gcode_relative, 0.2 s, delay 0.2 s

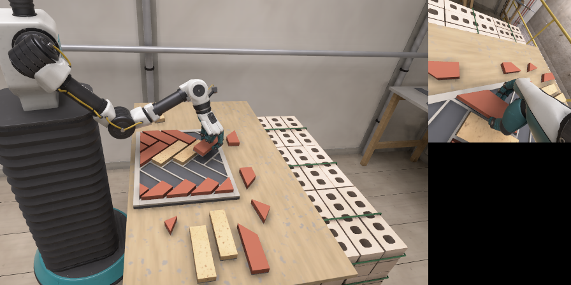R 546 -286 978, -11 17 -98, 53 -82 -21, 44, tips 16 16 124, 25 75 125, 7 75 125, -10 43 56, -22 42 51. Base. Camera 146 -1126 1616, 37 74 -57, 91 -40 8

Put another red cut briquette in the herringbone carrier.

G91 G1 X1.7 Y-0.6 Z-12.5 A-0.3 B0.5 C0.3 S28.6
